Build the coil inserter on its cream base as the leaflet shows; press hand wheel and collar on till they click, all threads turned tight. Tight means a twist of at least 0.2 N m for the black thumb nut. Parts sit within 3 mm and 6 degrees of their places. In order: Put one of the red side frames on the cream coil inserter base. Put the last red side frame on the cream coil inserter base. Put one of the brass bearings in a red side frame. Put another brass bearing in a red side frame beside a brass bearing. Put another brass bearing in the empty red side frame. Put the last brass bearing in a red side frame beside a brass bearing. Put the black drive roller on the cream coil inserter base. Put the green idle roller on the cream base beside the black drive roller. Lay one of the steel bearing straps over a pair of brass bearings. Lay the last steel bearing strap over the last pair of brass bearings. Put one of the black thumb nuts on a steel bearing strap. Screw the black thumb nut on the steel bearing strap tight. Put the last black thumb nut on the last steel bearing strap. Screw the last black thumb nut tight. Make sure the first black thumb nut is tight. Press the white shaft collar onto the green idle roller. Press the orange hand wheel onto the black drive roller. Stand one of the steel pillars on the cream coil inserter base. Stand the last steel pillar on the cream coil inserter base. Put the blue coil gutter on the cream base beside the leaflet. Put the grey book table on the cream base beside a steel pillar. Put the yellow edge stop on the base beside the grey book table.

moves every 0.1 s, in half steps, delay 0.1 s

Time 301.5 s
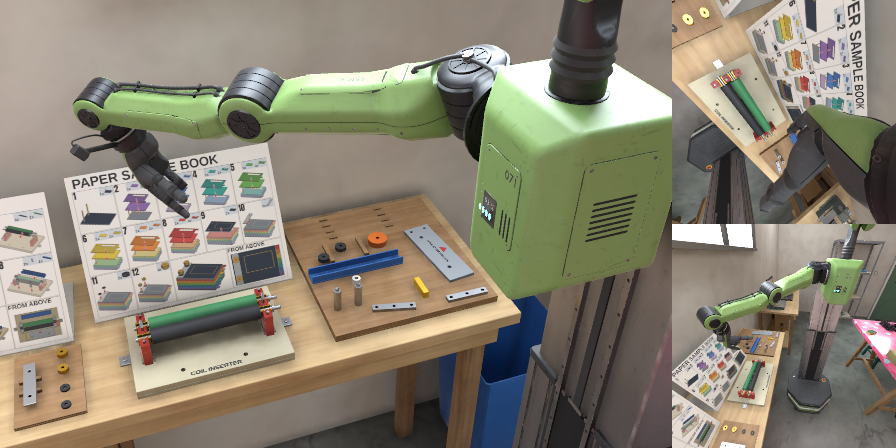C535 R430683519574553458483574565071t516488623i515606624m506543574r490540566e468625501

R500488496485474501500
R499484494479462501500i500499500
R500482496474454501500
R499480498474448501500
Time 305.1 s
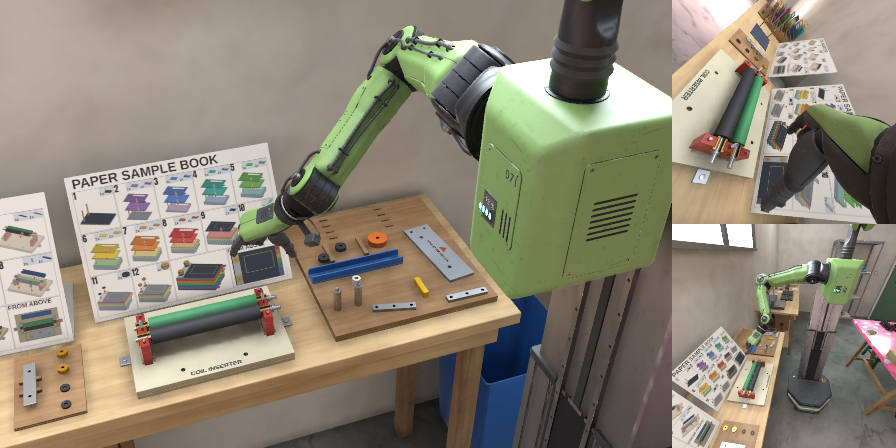C535 R464724534499594534400499500070t515489623i515604624m506543574r490540566e532630553

R593534449470498479500
R578522458476500483500
R560514469481500484500
R534506484489500490500
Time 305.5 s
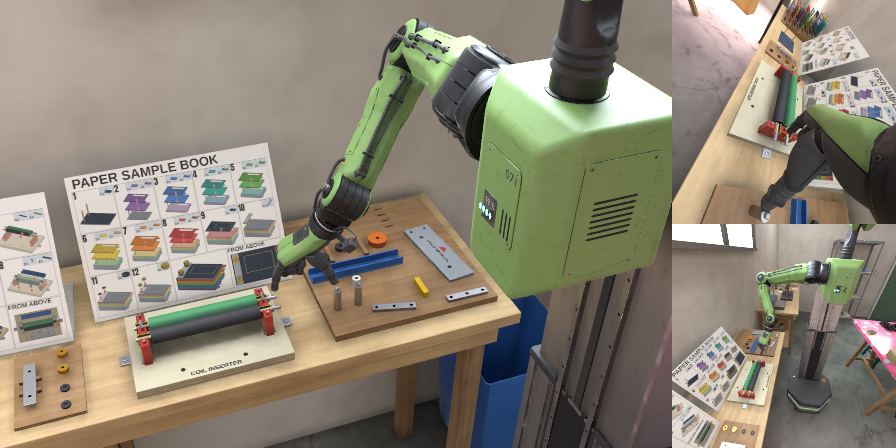C535 R482731523510598516401511497070t515489623i515604624m506543574r490540566e535627554

hold
R500500500
hold
hold
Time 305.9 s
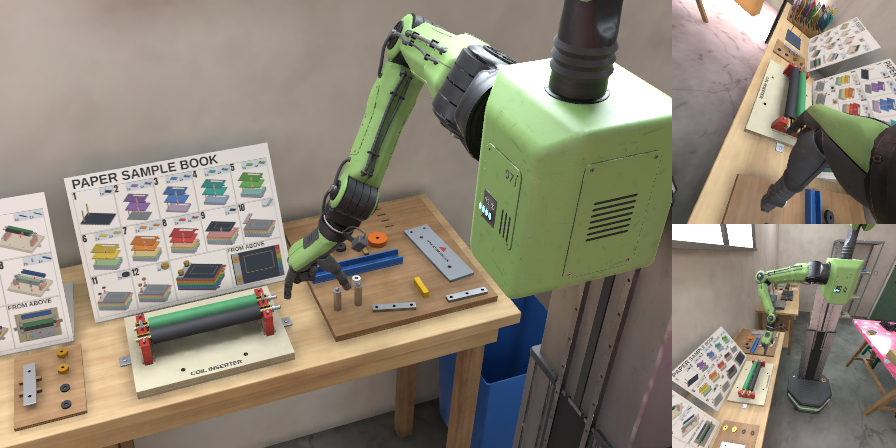C535 R488733519515598509401516496070t515489623i515604624m506543574r490540566e534625555

hold
hold
B496500500
B484500500
B468500500
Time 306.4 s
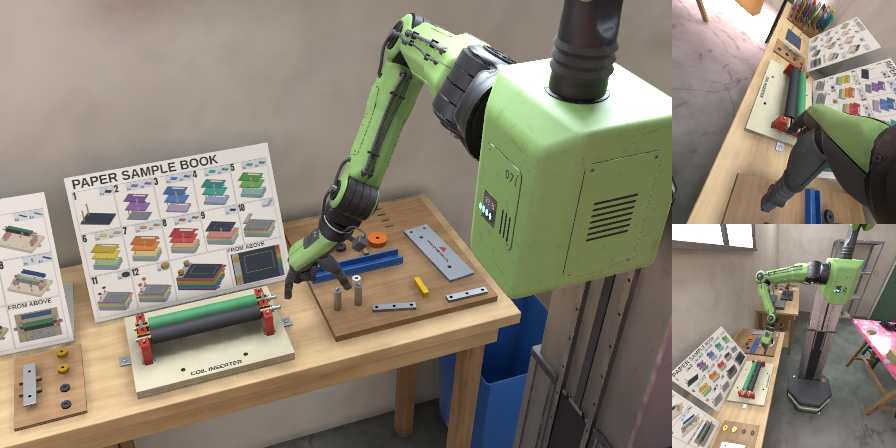C535 R488733520516598509401516496070t515489623i515604624m506543574r490540566e534625555

B454500500
B445500499
B441500499
B442500499
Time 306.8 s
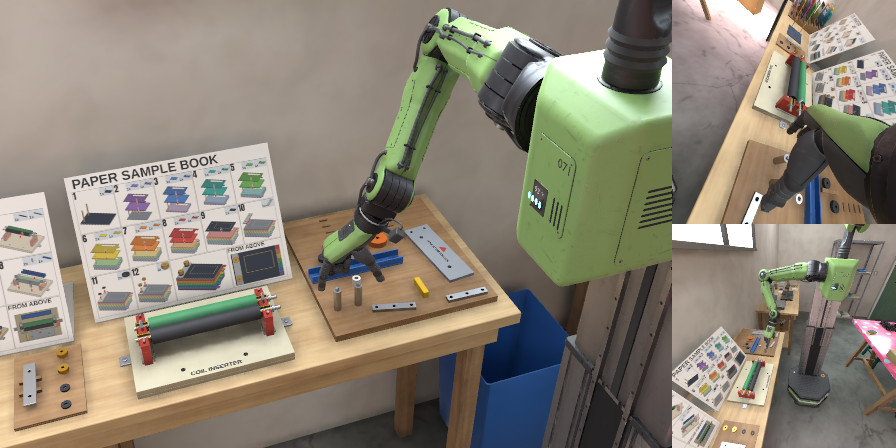C535 R508732526516598509401516496070t515489623i515604624m506543574r490540566e550625560

B449500500
B460500500
B475500500
hold
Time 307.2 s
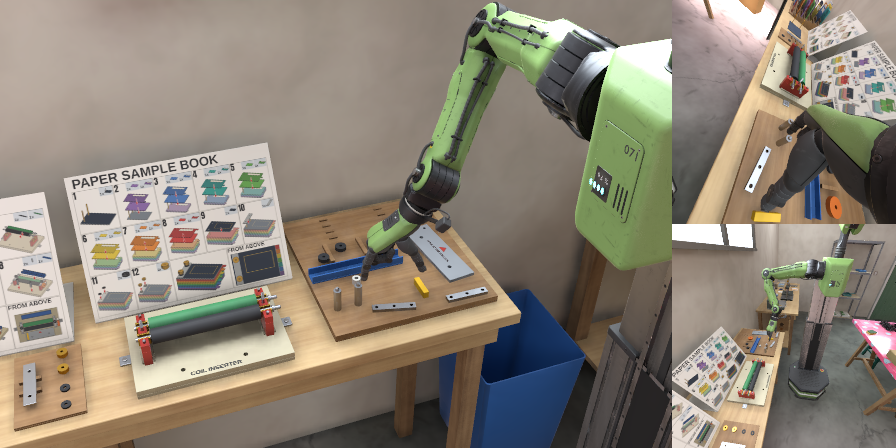C535 R526732533515598509401515496070t515489623i515604624m506543574r490540566e571625567

hold
R492502497
hold
hold
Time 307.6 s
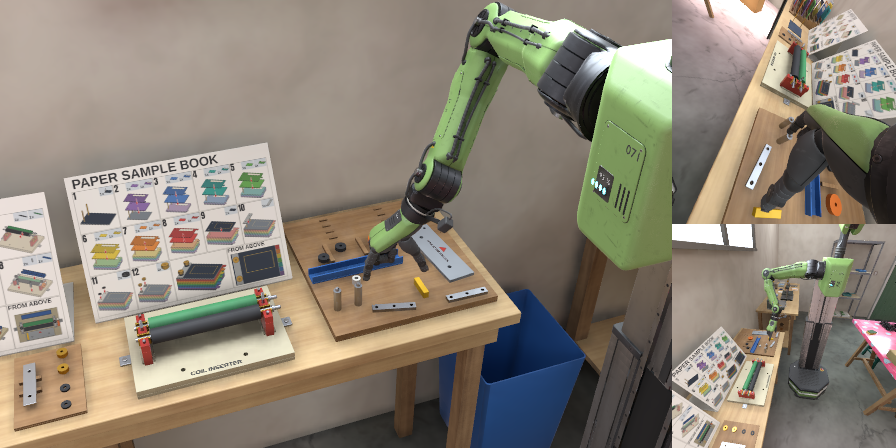C535 R526733533516598509401516496070t515489623i515604624m506543574r490540566e573625568

hold
hold
hold
hold
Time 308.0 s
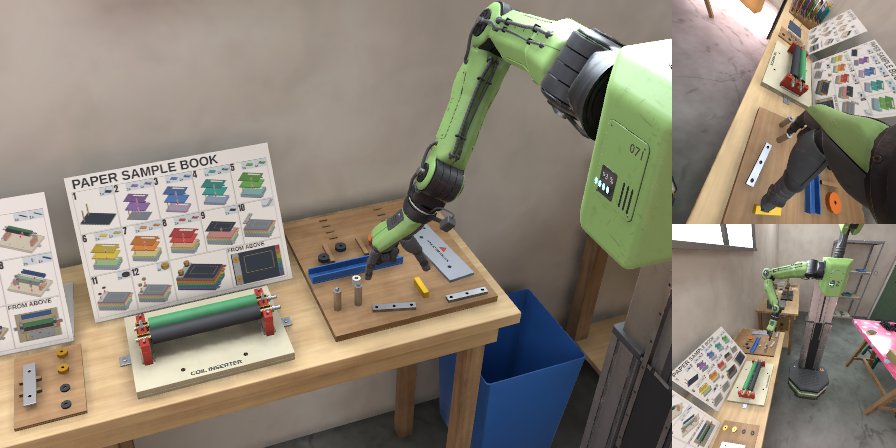C535 R527733533515598509401516496070t515489623i515604624m506543574r490540566e573625568

hold
hold
hold
hold
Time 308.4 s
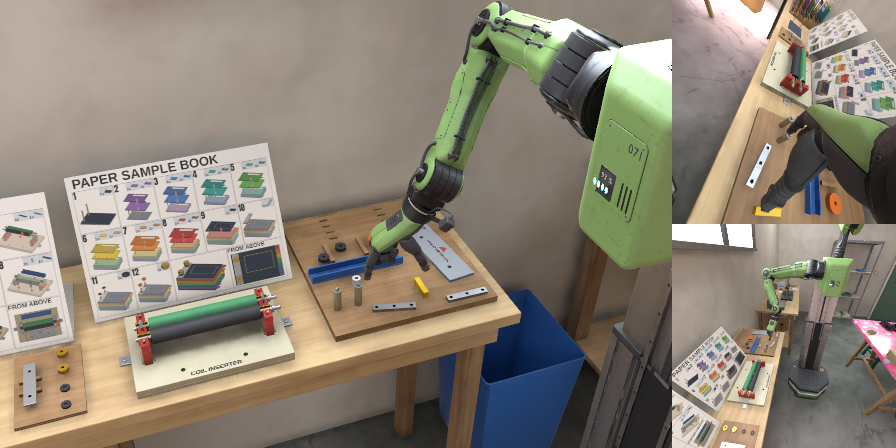C535 R527733533515598509401516496070t515489623i515604624m506543574r490540566e573625568

hold
hold
hold
hold
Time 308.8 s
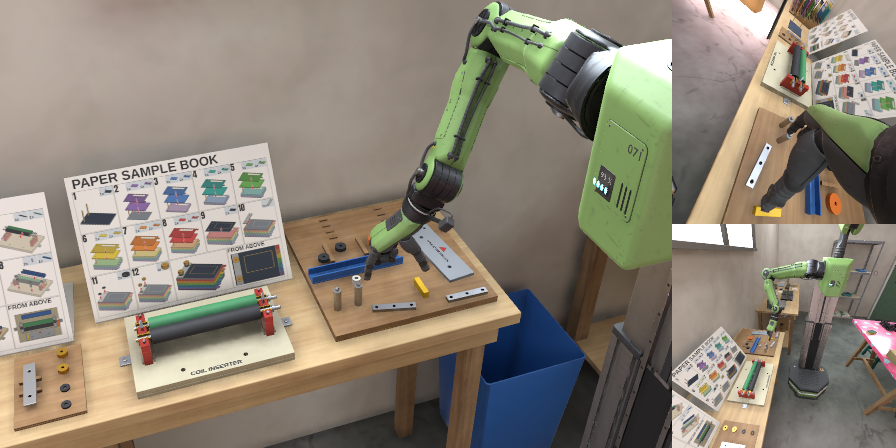C535 R527733533516598509401516496070t515489623i515604624m506543574r490540566e573625568

R500520504495498504500
R498542510489496510500
R503560510487494515500
R504570505488494517500
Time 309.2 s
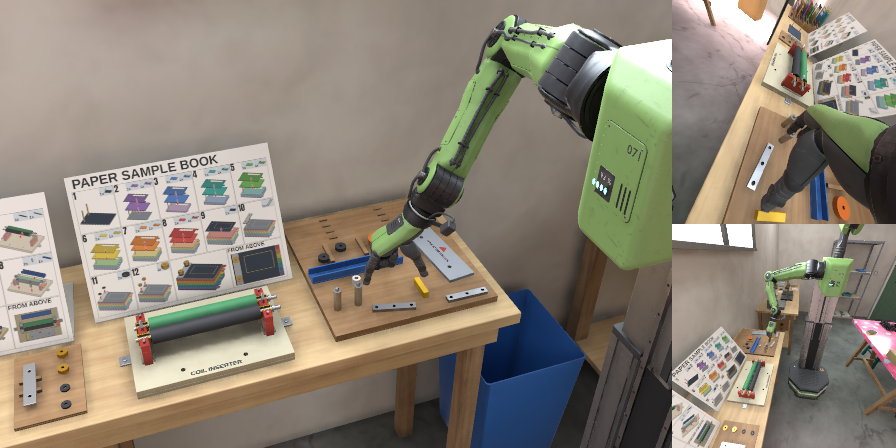C535 R526738534511599504401511494070t515489623i515604624m506543574r490540566e581631567

R505572496493496517500
R502564490497500512500
R500548491500500509500
R498534496
